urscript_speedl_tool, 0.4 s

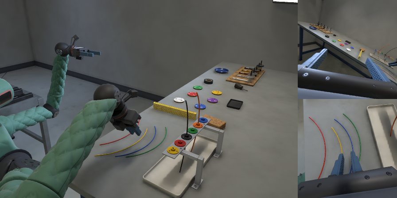R -41 484 776, 41 84 37, 83 -17 -54, 20. L -314 342 1408, 98 7 -18, -17 -15 -97, 110. Camera 1408, 1 41 91, 100 -2 0

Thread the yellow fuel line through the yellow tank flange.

speedl(in_tool([-0.025, -0.041, 0.031, 0.06, 0.22, 0.48]), a=5) # right
rq_move(208) # right
speedl(in_tool([0.000, 0.000, 0.000, 0.00, 0.00, 0.00]), a=5) # left
rq_move(0) # left
